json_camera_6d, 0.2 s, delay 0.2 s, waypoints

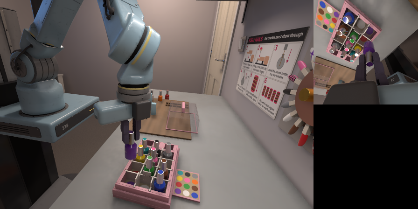R -53 70 349, -6 93 36, -82 17 -55, 14. Base. Camera 342, 6 -93 -36
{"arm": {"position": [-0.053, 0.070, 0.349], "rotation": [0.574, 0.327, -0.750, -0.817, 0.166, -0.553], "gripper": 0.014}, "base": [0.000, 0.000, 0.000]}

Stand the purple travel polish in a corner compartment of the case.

{"arm": {"position": [-0.053, 0.098, 0.344], "rotation": [0.573, 0.316, -0.756, -0.818, 0.158, -0.553], "gripper": 0.000}, "base": [0.000, 0.000, 0.000]}
